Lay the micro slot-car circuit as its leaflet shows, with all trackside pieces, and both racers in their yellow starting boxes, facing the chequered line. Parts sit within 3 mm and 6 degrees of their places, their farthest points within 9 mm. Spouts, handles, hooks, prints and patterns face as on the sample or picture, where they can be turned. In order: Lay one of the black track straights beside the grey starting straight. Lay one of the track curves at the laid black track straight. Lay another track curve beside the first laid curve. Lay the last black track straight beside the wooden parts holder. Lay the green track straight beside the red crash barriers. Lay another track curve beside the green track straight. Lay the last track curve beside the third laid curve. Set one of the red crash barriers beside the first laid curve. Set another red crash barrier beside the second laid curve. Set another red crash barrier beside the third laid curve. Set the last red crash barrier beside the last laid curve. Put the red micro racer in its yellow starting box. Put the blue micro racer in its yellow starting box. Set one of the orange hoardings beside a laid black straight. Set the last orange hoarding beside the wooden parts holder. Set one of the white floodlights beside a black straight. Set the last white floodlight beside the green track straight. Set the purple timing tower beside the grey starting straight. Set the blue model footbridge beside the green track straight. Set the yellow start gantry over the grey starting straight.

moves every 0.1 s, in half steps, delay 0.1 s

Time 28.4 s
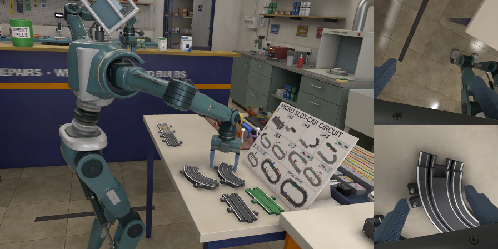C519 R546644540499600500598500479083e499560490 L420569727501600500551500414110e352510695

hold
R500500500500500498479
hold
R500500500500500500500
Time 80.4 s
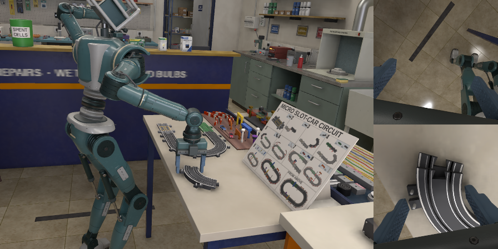C519 R512645530500600500598500518083e442564525 L390569776500600500565500424110e329510732

R500500500500500500479
hold
hold
hold
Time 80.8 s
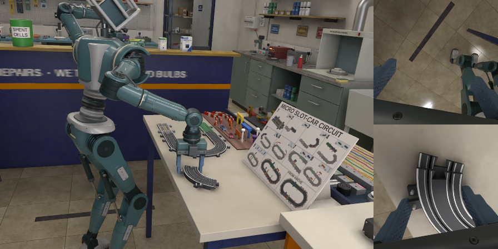C519 R512645530500600500598500518074e442564525 L390569776501600500565500424110e329510732

hold
hold
R499478502
R501456509500502500500
R504452538500512500500
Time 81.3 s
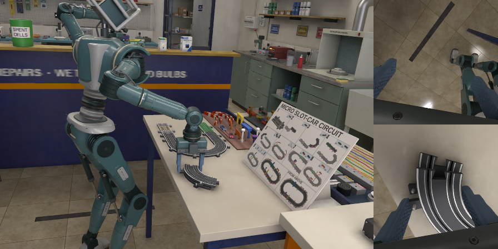C519 R512641531500600500598500518073e441562525 L390569776500600500565500424110e329510732

R507462568500524500500e509494499
R507476583500534500500e513504499
R507490583502538501500
R507498583502540501500
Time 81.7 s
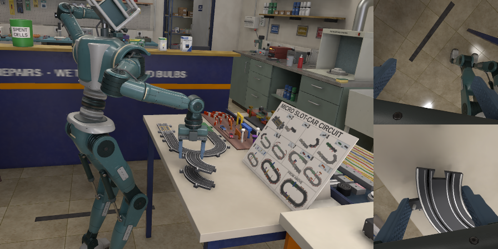C519 R513635546500600500600500496073e444561525 L390569776500600500565500424110e329510732

R507500583501540498500
R505500582501540498500e538514503
R505500582500540500500e544518503
R507500583500540500500
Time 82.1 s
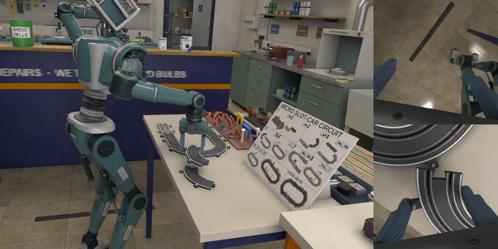C519 R515635563500600500595500467073e452563525 L390569776500600500565500424110e329510732

R507502583500540500500
R505500582502540501500
R506500580502538501500
R508500581501540498500e571506521
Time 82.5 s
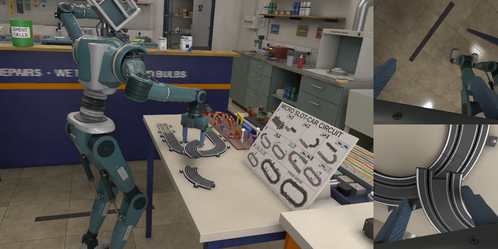C519 R516635581500600500582500442073e466564527 L390569776501600500565500424110e329510732

R505500582500540500500e574504524
R505500582500540500500e578498530
R505500582500540500500
R507500583500540500500
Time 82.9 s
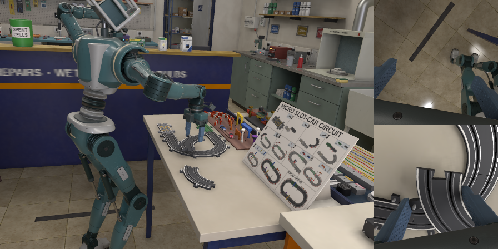C519 R517635598500600499562500421073e483564534 L390569776500600500565500424110e329510732

R505500582502540501500
R507500583503540499500
R506500580500540500500
R506500580500540500500
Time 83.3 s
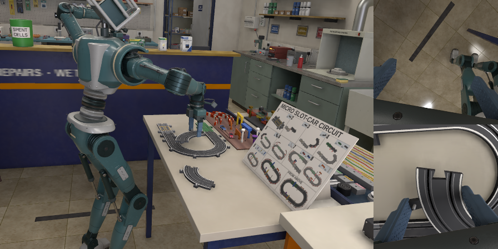C519 R519635616500600500537500407073e500559546 L390569776500600500565500424110e329510732

R505500582500540500500
R505500582500540500500
R505500582500540500500
R508498581502538501500
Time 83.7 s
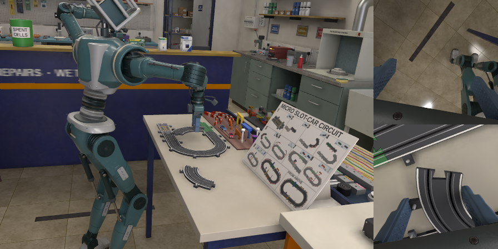C519 R520635633500600499508499400073e513556563 L390569776500600500565500424110e329510732

R506500580502538501500e539484579
R506500580500540500500
R507498583500540500500
R507500583500540500500
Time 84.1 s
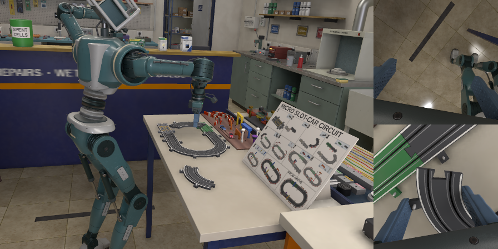C519 R521635650499600500480500402073e521554580 L390569776500600500565500424110e329510732

R506500580501538498500
R505500582501538498500
R505500582500540500500
R508500581502540501500
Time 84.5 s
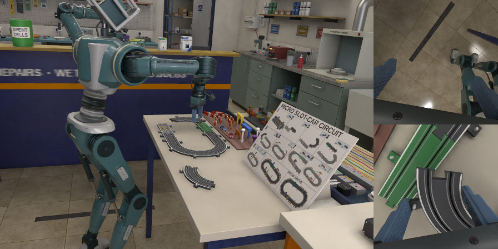C519 R523635668500600499453499412073e524554598 L390569776500600500565500424110e329510732

R508500581502538501500
R506502580500538500500e496504578
R505504582500538500500e491500581
R507514578500536500500e487510579
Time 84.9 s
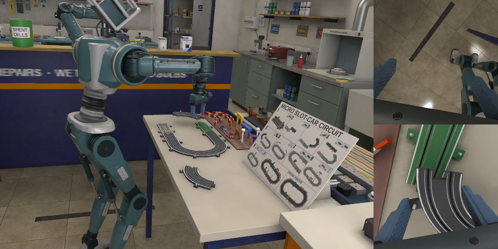C519 R524636685499600500430499429073e523555615 L390569776500600500565500424110e329510732

R505526571500530500500
R504532549501518498500
R503532525501508498500
R501520507
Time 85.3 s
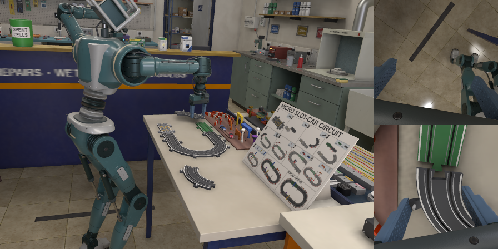C519 R525642696500600500420500440073e520560626 L390569776501600500565500424110e329511732

R500508500
hold
hold
R502500494
R505502493
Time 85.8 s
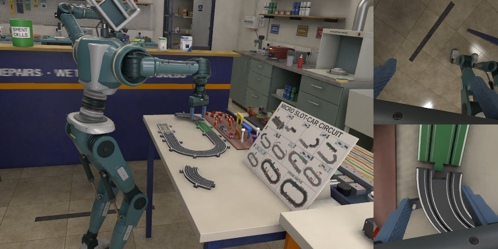C519 R525643696500600500420500441073e520560626 L390569776500600500565500424110e329511732

R505504493
R502504494
R502506496
R501510498
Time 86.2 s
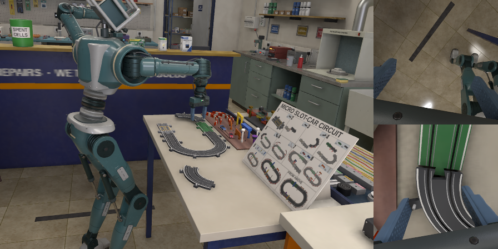C519 R526644695500600500420500440073e521561625 L390569776501600500565500424110e329511732

R500514500
R500514500
R500516500
R500518500
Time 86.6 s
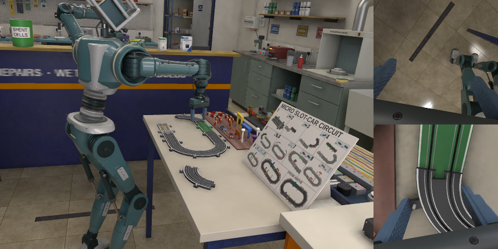C519 R526646694500600499420500441073e520562626 L390569776501600500565500424110e329511732

R500522500
R500524500502500501500
R499522497
hold
